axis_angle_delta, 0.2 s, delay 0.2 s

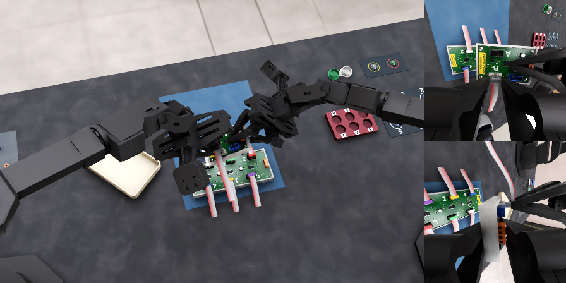R 313 7 156, -5 76 -64, -4 64 76, 16. L 283 50 167, 5 -52 -85, 5 -85 52, 16. Camera -100 137 959, 45 -9 -89, -12 -99 4

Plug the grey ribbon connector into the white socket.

right position: 0.5 -0.5 -0.3; rotation: -0.61 -0.78 0.14 1.3; gripper: 1.2
left position: 0.5 -0.7 -0.9; rotation: -0.88 -0.37 0.29 2.9; gripper: 1.2
